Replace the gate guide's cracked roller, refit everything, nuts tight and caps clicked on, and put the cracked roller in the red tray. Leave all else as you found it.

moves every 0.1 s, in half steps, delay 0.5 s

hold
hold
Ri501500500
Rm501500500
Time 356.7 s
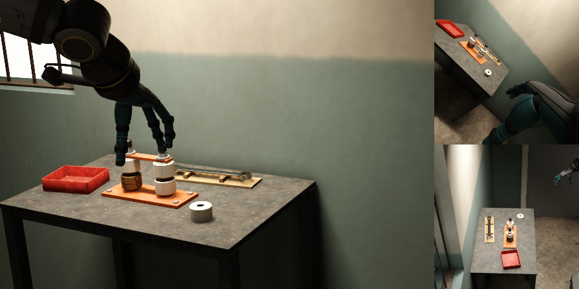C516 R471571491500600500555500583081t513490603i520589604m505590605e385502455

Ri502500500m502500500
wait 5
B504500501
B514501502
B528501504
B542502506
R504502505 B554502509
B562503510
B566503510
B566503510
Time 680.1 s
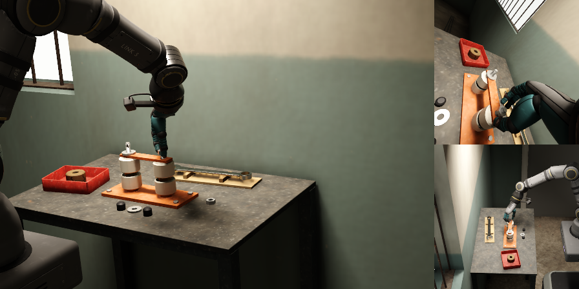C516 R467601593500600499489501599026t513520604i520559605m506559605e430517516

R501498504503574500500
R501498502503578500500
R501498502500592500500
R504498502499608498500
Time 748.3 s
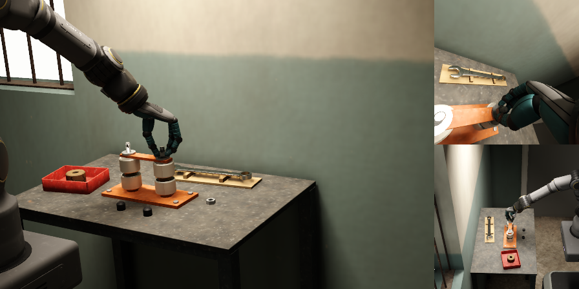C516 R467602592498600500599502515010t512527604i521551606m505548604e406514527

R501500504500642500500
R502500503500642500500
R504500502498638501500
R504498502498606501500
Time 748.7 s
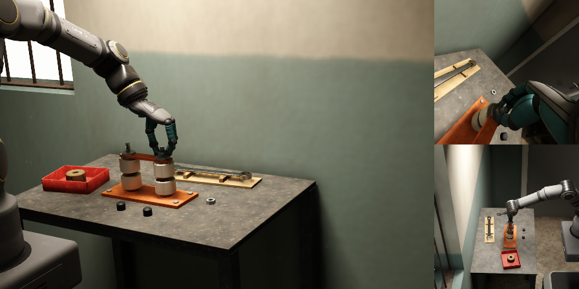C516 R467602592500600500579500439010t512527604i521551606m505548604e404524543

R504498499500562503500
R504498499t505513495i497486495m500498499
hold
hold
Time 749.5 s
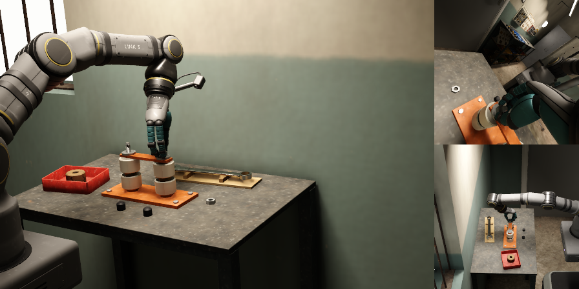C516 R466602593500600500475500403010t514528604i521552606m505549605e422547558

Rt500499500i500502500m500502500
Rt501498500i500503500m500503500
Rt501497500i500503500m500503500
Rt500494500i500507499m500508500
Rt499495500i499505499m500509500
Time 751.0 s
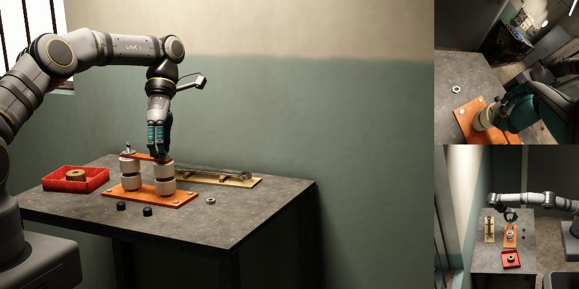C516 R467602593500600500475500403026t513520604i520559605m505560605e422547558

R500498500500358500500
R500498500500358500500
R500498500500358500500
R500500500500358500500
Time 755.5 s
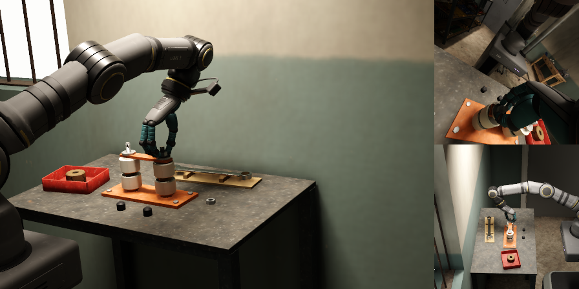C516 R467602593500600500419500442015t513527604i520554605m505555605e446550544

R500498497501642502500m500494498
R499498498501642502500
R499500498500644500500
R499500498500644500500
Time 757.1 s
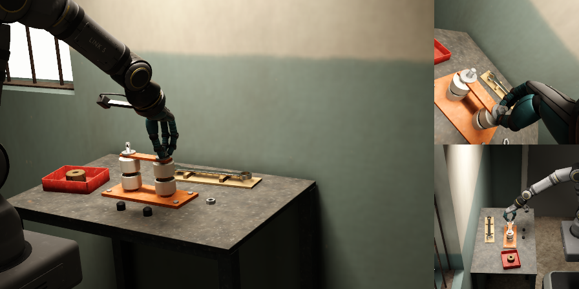C516 R467603592500600499555501584014t510527604i519553605m506554605e414512518

R501498504500638497500
R501498504500642497500
R501498504499642498500
R499498506499642498500
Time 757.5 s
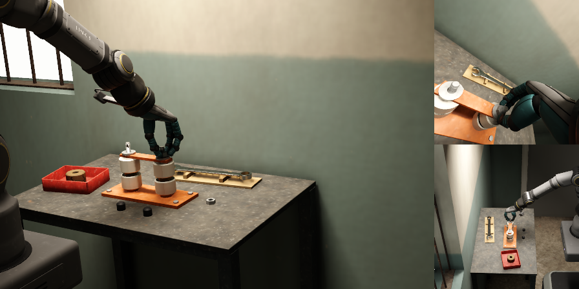C516 R467603592498600500582501557014t509527604i519553605m506555605e409513522

R499500506500642500500
R501500504500642500500
R501500504501642502500
R502500503500642503500
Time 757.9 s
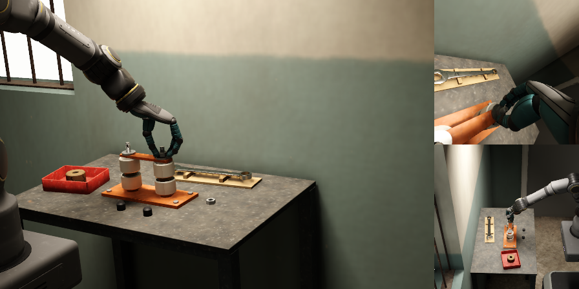C516 R467602592499600501599501487014t509527604i519552605m506554605e404518535

R502500503501640502500
R501500502498608501500
R503498500498564501500
hold
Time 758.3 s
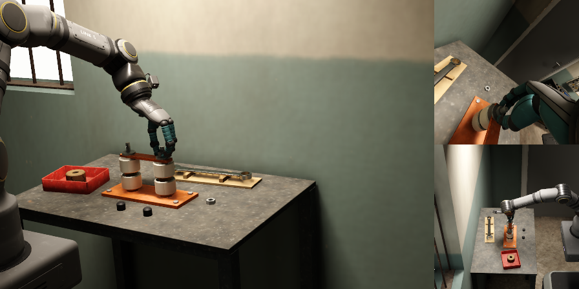C516 R467602593500600501550500414014t509527604i519552605m506555605e409534553

hold
hold
Rt504511496i500494498
Rt504509497i500496499m499494498
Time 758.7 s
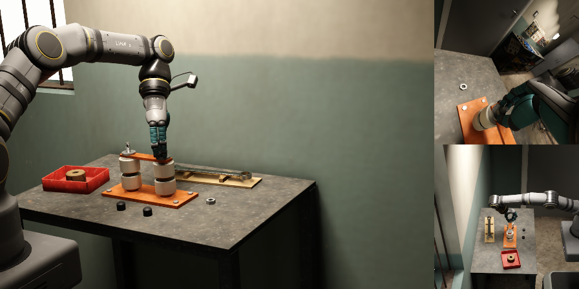C516 R466602593500600500486501401014t509527604i519553605m506555605e420545558

Rt503501499i500500499m499499499
Rt503494501i500505501m500503500
Rt503493501i500506500m500504500
Rt502492501
R500500500t501496500i500502500
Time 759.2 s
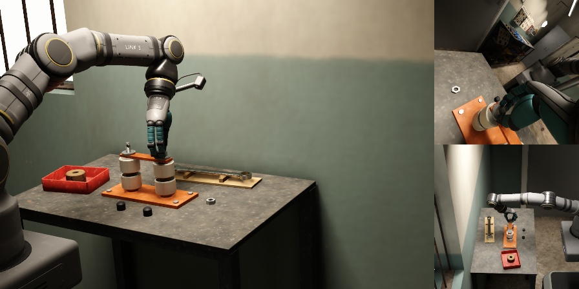C516 R466602593500600500475500403014t510527604i519553605m506555605e422547558

hold
hold
hold
hold
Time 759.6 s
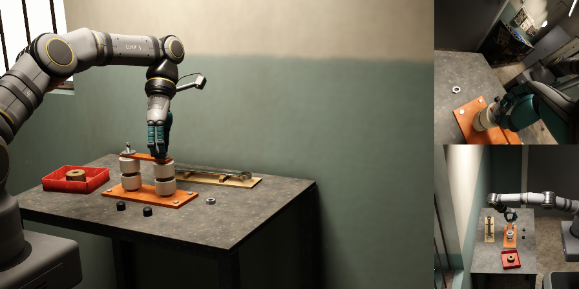C516 R467602593500600500475500403023t513522604i520557605m505558605e422547558

R500500500500468500500
R500500500502424499500
R500498500500384500500
R499496498500364500500
R500496497499356498500
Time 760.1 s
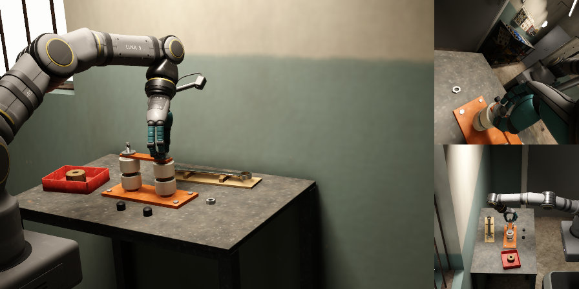C516 R467602593500600500475500403026t513520604i520559605m505559605e422547558

R502498499499354498500
R500498500499354498500
R500500500500354500500
R499500498500354500500
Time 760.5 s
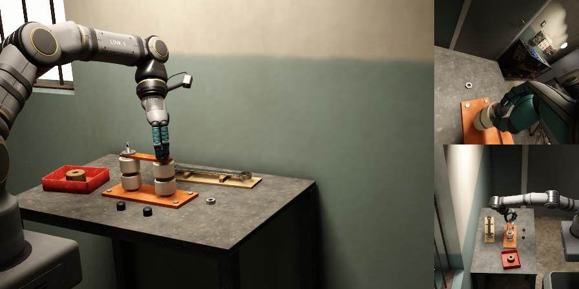C516 R467603593500600501516501401026t513520604i520559605m505559605e416542557

R499500498500354500500
R498500501500360500500
R498500501500368500500
R498500501501382502500
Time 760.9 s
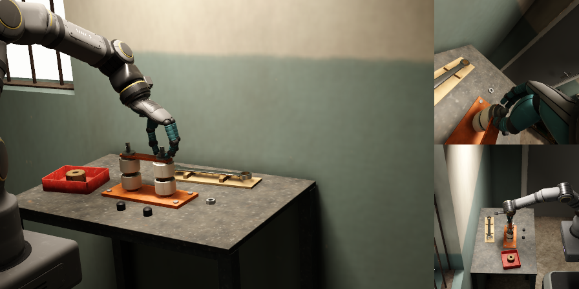C516 R467602593500600500583500444026t513520604i520559605m505559605e404527547

R500498500502398499500
R503498500502414499500
R504498499502424499500
R504498499500426500500
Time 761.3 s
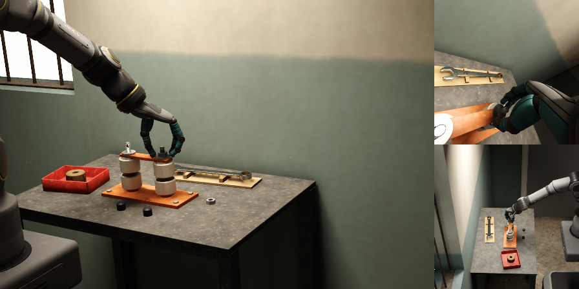C516 R467603593499600499598501522026t513520604i520559605m505559605e404516530

R504498499500422500500
R503498500500416500500
R502498503503410500500
R502498503503394500500
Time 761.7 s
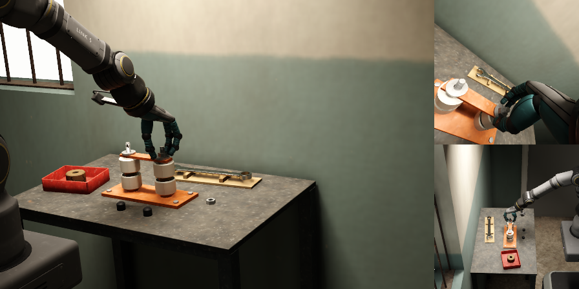C516 R466603593500600499570501572026t513520604i520559605m505559605e410512521

R502498503503376500500
R503498500501362502500
R503498500501356502500
R502500499500354500500
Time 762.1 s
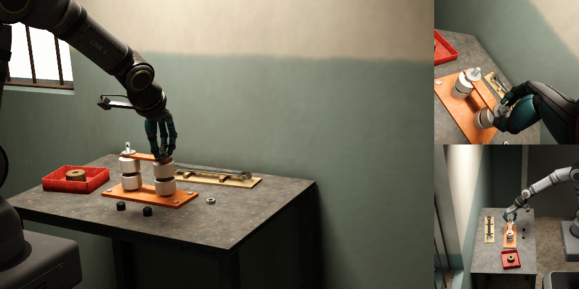C516 R466603592500600498533502595026t513520604i520559605m505559605e419513516

R502502499500356500500
R500502497500356500500
R500502497497356500500
R502500499497356500500
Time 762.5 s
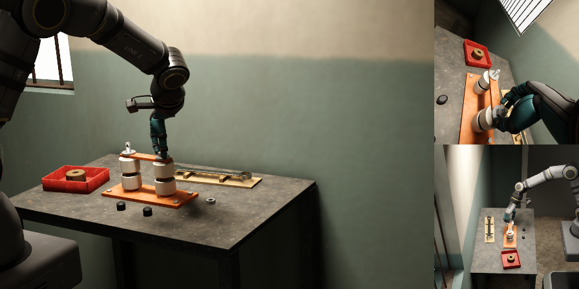C516 R466602593500600500465500594026t513520604i520559605m505559605e432518516

R500500500497364500500
R500498500498402501500
hold
hold
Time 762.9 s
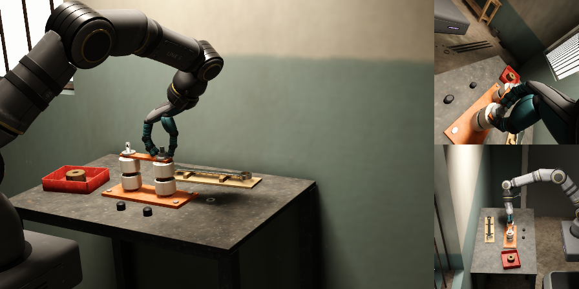C516 R467602593500600501407500537026t513520604i520559605m505559605e446532524

R499498498499496498500
R500500500
hold
hold
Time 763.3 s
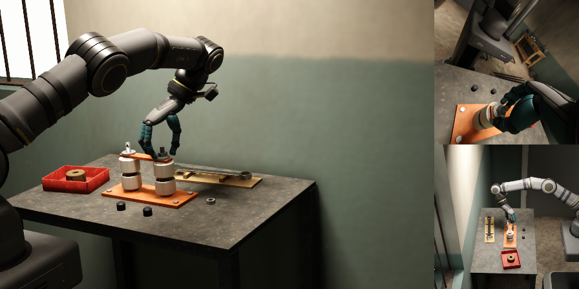C516 R467602593500600500406500467026t513520604i520559605m505559605e448547540

hold
Rt500505500i500494500m500494500
Rt500510500i500490500m500489500
Rt500503500i500499500m500498500
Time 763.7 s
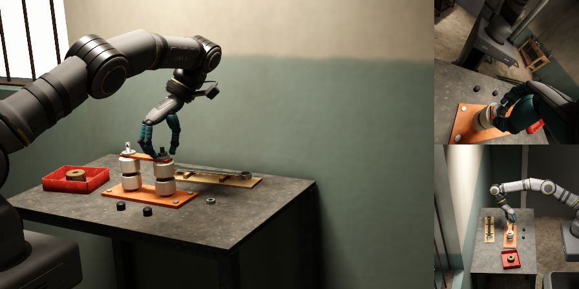C516 R467602593500600500406500465026t513520604i520559605m505559605e448547540

Rt500507498i499497499m500497498
R502500499t501512496i499496498m500495496
Rt501514496i499494498m500493497
R500498500500524500500t501513496
R500500500502564499500
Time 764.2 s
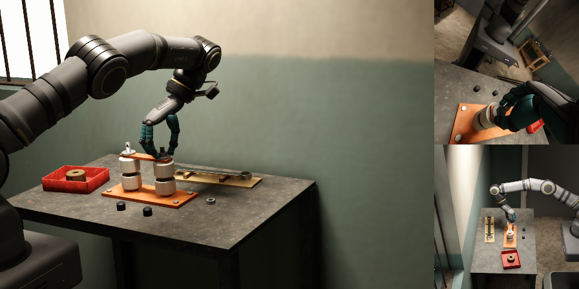C516 R467602593500600500406500465016t513525604i520553606m505555606e448547540

R500500500502604499500
R502498499503626500500
R500498497501636502500
R500498497501638502500
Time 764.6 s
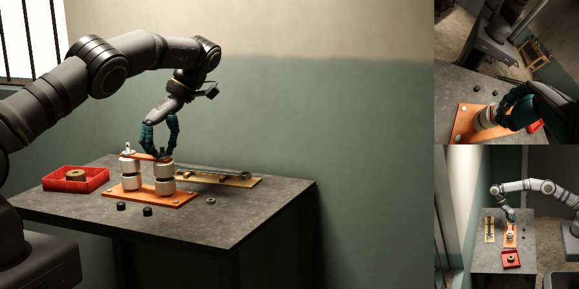C516 R467602593500600500406500465015t513526604i520553605m505555605e448547540

R500498497501638502500
R499500498500638500500
R499500498500638500500
R499500498500638500500
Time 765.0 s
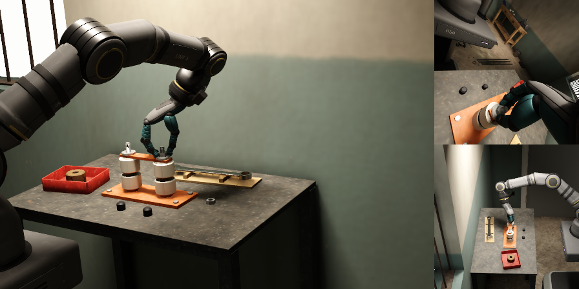C516 R467602593501600500402501519014t511526604i520553605m505554605e449539531

R499498498500634500500
R499500498500628500500
R497500500500620500500
R497500500502604499500
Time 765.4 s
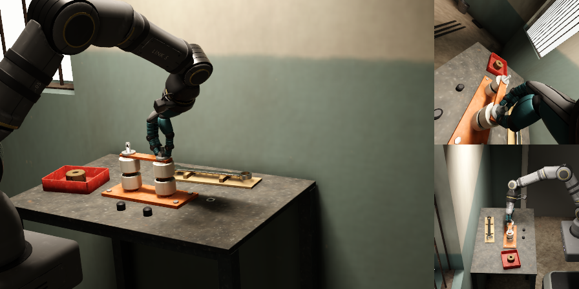C516 R467602593500600500443500582014t510526604i520552605m505554605e441525519

R496500501502588499500
R497500502503578500500
R497500502501576502500
R497500502500578500500
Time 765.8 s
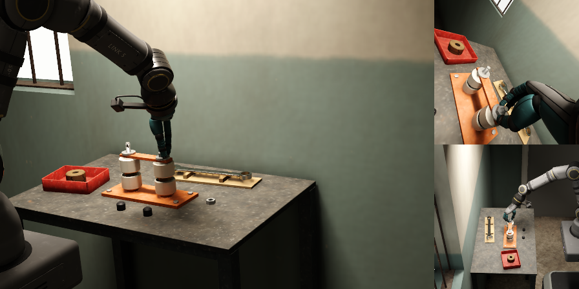C516 R467603593500600499515501599014t510526604i520552605m505554605e426515515

R498500504499582498500
R500498503499592498500
R500498503499608498500
R501498504499622498500
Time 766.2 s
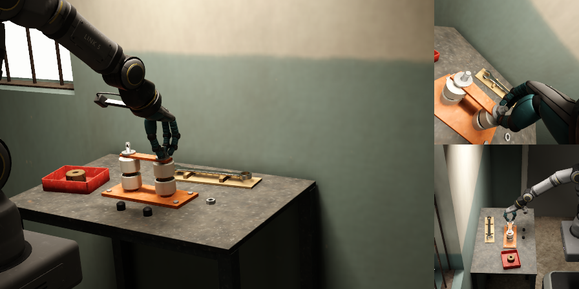C516 R467603592499600500562501579014t509527603i520553605m505555605e415512518

R501498504499632498500
R501498504499636498500
R501498504499638498500
R501498504499638498500
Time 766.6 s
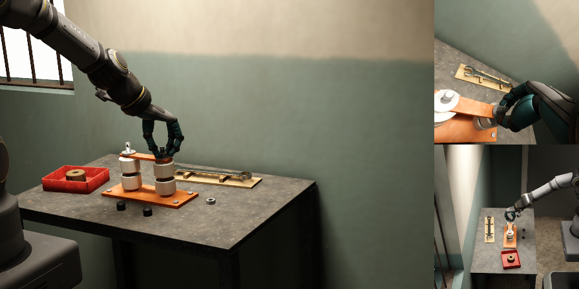C516 R467603592499600500591501542014t509527603i520553605m505555605e408513523

R500498503500638500500
R500498503500628500500
R500498503500604500500
R501500502498582501500
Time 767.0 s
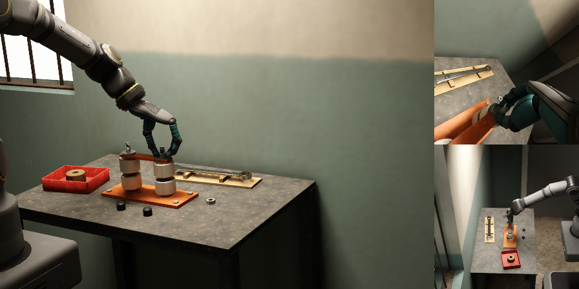C516 R467602592499600500595501470014t509526604i519552605m505554605e403519536

R501500502498566501500
R501500502501562502500
R501498502501560502500
R501498502501560502500
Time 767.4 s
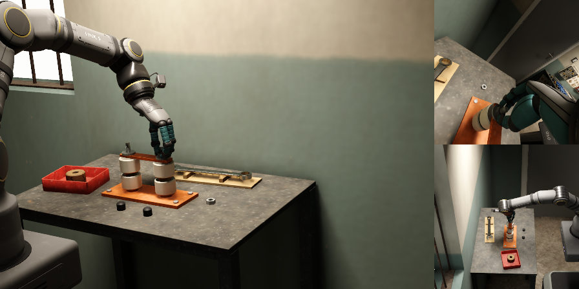C516 R467602593500600500549500413014t509527604i520552605m505555605e407532551

R500498500500560500500
R500500500500554500500t505510497i499495498m499493497
R500500500500536500500t504510497
Rt504508498i499496499m500494498
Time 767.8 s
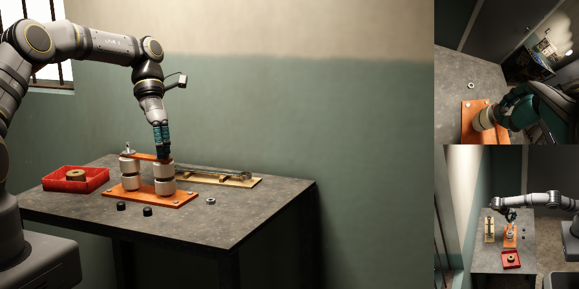C516 R467603593500600500511500401015t508527603i520553605m506555605e414540557

Rt504509497m500494497
Rt504511496i499495499m500493497
hold
Rt503511497m500492498
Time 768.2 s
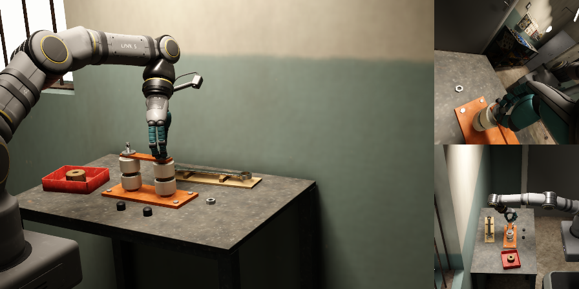C516 R467602593501600500479500402014t510528603i520553605m505555605e420546558

Rt501504499i500498499m500497499
Rt500499500i500501500m500501500
Rt500499500m500502500
Rt500498500i500502500m500503500
Rt500498500i500502500m500503500
Rt500497500i500503500
Rt501497500m500501500
Rt502497501i500502500
Rt502497501i500502500
R502498499500498500500t502497501
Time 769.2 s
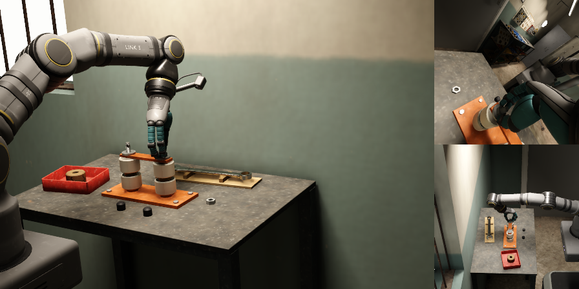C516 R467602593500600500475500403016t509526603i520554605m506557605e422548558

R502498499500468500500
R502498499500428500500
R500498500500394500500t501499500
R499498498500378500500
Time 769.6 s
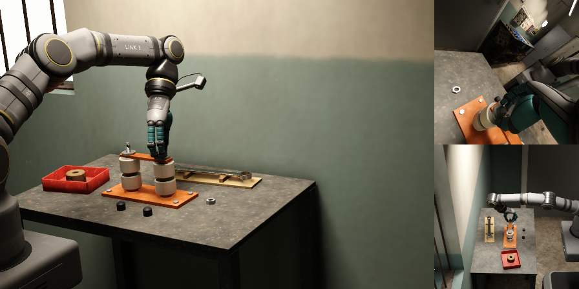C516 R467602593500600500475500403022t511523604i520557605m506559605e422547558

R499498498500372500500
R499498498500370500500
R500500500499370498500
R500500500499372498500
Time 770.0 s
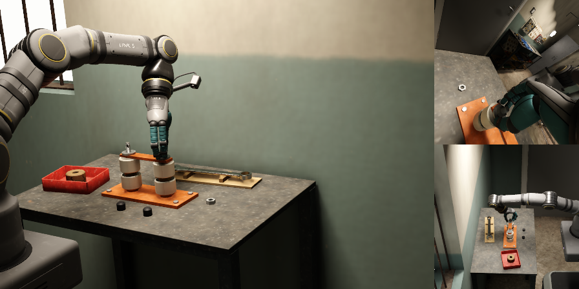C516 R467602593500600500496500400025t512521604i520558605m506559605e419545558

R500500500499372498500
R498500501500372500500
R498500501500372500500
R500500500501376502500
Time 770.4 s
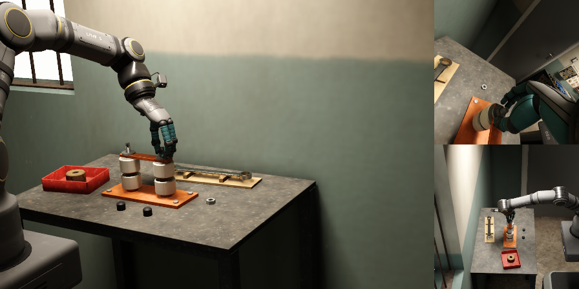C516 R467602593499600500563501422026t513520604i520558605m506559605e407532552

R500498500502406499500
R502498499502444499500
hold
hold
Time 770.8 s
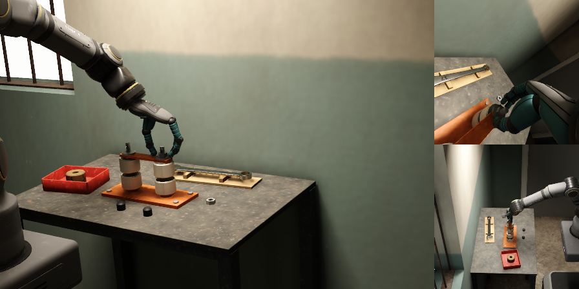C516 R467602593500600499599500484026t513520604i520558605m506559605e402520538

hold
hold
hold
Rt500501500m500498500
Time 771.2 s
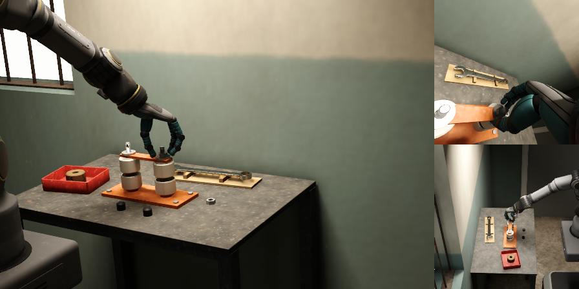C516 R467602593500600500594500534026t513520604i520558605m506559605e405514526

Rt500507500i500494500m500493500
Rt500509500i500492500m500492500
Rt500505499i500499500m500498499
Rt501507498i500499499m499497498
Rt501511496i499498499m499495497
Rt501512496i499496499m499494498
Rt501511496m500496498
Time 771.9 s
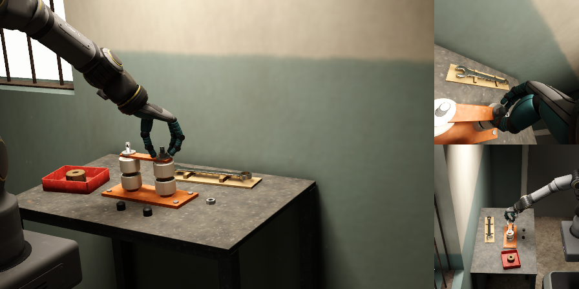C516 R467602593500600500594500535023t513521604i520557605m506557605e405514526

R503500500500502500500t501513496i500494498m500494498
R503500500501518502500
R501500502501540502500
R501500502500558500500i499495499
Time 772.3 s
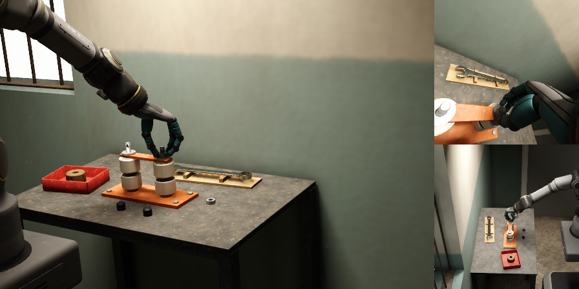C516 R467602593500600500594500535014t513527604i520553604m505553604e405514526

R501500502500568500500t502513496
R501500502500570500500t503513496
R503500500500570500500
R503500500500570500500
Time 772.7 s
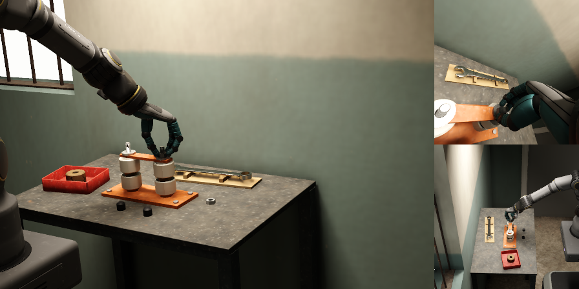C516 R467602593500600500596500527011t512528604i520552604m505552604e405514527

R503500500500570500500t506513496
R503500500500572500500
R503500500498572501500
R503500500498572501500t508513496
